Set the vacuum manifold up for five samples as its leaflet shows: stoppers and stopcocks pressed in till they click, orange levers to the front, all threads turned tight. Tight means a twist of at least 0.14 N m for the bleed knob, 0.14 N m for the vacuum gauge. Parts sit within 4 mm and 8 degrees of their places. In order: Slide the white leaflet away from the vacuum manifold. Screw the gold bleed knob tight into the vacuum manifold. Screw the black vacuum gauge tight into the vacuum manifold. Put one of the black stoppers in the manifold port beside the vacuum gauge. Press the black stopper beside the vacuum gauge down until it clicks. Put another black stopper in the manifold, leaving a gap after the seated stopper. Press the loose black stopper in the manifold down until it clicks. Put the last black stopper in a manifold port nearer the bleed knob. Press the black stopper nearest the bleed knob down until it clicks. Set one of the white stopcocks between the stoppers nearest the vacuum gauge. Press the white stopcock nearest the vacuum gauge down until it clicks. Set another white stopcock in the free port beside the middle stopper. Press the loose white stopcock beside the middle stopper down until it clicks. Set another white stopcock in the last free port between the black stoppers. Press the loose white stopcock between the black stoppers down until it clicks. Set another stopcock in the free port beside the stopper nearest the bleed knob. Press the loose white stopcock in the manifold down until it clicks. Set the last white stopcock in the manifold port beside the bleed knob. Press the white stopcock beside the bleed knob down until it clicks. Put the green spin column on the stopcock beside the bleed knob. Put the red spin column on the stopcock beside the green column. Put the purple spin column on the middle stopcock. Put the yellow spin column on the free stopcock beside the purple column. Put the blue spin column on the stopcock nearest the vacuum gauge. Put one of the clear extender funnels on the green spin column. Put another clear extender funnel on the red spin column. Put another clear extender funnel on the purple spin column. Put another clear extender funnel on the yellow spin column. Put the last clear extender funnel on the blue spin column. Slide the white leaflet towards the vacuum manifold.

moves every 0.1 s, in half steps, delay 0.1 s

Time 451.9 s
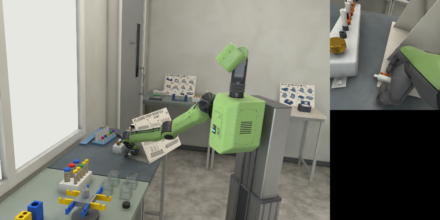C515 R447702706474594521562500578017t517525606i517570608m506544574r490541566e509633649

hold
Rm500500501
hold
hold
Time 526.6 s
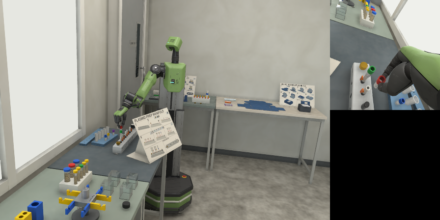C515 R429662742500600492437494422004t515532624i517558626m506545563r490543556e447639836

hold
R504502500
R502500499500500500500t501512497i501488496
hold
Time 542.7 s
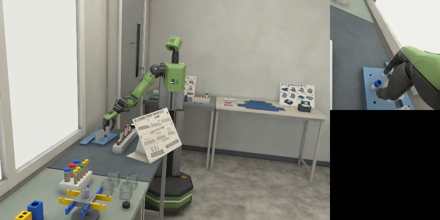C515 R400677759489599495424489436024t515520624i515574626m506544574r490540566e432641850

R493506500
hold
hold
R500518500500498500500t500504500i500494499
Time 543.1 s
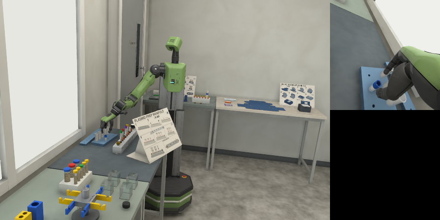C515 R398679758489599495424488436024t515520624i515574626m506544574r490540566e432641851

R501534502500496500500t500511501i500487500
R502536503500494500500t500511500i501487500
R501524502t500511500i500492500
R500514500t500505500i500495500
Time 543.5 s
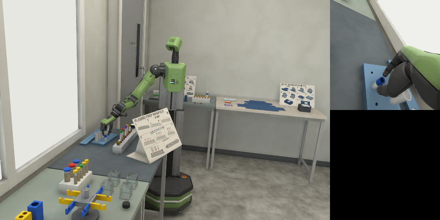C515 R398685759489599494426488433008t515530625i515562626m506544574r490540566e433643852

Rt500499500i500498500
Rt501502499i502492498m500500499r500500499
Rt501509497i502487496m500500497r500500497
Rt501514496i502486495
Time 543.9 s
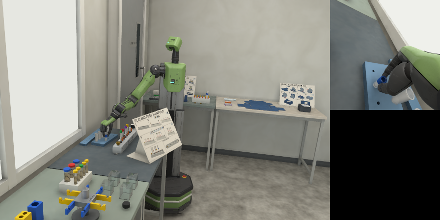C515 R398686759489599494426488433006t515531624i516559626m506544574r490540565e433643852

Rt501514495m500500497r500500497
Rt501515495i502486495m500500497r500500497
R502496499t502512496i502489496m500500497
R502478499500502500500t501507498i501493498m500500497r500500497
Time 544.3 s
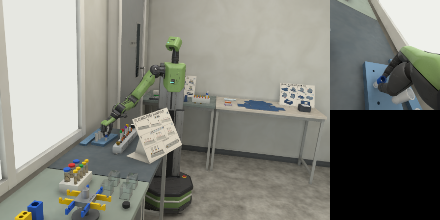C515 R398686759489599494426488433004t515532624i516558625m506544570r490540561e433643852

R504460502500506500500t501506499i501494499m500500497
R520460514m500500497r500501498
R541468527m500500497
R561468541500498500500t501507498i501493497
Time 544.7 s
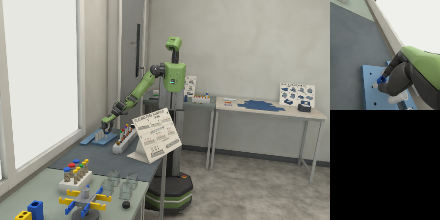C515 R401679761489599495425488435005t515532624i516559626m506544566r490541559e432643854

R572462549500496500500r500501499
R578460552500494500500
R581458553502492499500t501509498i501492498
R584460553502488499500t502513496i502488496
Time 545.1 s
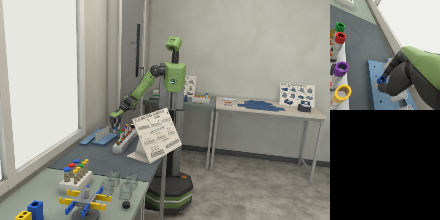C515 R416671771489599493427487433005t515532624i516558625m506544565r490542558e431648863

R583462552502486499500t502515495i502486495m500501499r499501499
R575468549502484499500t502514496m500501498
R566474543502484499500t502514496r500501499
R553486532502484499500r500500499
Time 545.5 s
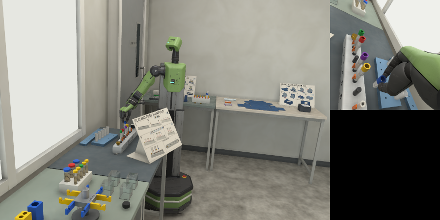C515 R432663782489599493434488426004t515533624i516558625m506545563r489543557e434651868

R541496523500486500500
R523502512t501512497i502488496
Rt501507498i501492498
R502500499502500499500t501506498i501494498m500500501
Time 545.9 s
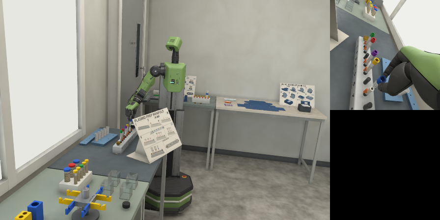C515 R439662786490599492440488421004t515532624i516558625m506545563r490543556e435653871

Rr500500501
Rt501506499i501494498m500499502r500499502
R500500500
R497500502500502500500i501493498
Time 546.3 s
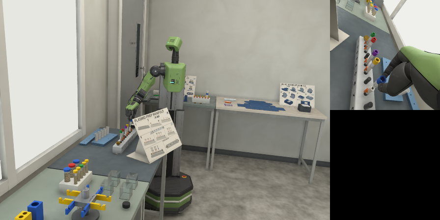C515 R439662786490599493440488421005t515532624i516559625m507545564r490542557e435653870

R495502503t501507498
R498504504
R499506503
R500508500
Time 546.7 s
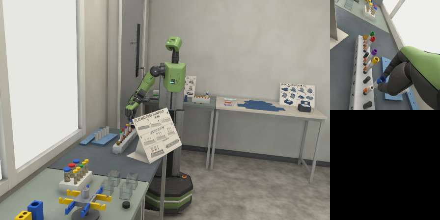C515 R438663787490599493439488421004t515532624i516559626m507544565r490542558e435653871

R500512500
R498514501500498500500
R498514501
R498508501
